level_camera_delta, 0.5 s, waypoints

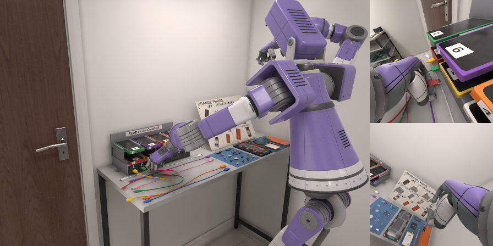R 432 97 1486, 0 100 0, -63 0 77, 11, tips 17 28 106, 17 66 108, 6 43 74, -10 40 66. L -138 565 1189, -21 94 28, 77 -1 64, 5, tips 17 -33 106, 18 -60 108, 7 -45 64, -10 -43 57. Base. Camera 1428, 0 27 96, 100 -1 0

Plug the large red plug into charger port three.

R500500501500500500499t499500499i500500500m500500500r500500501 L500499500500501500495t500496498i501505497m500501500r500501500 B500500500
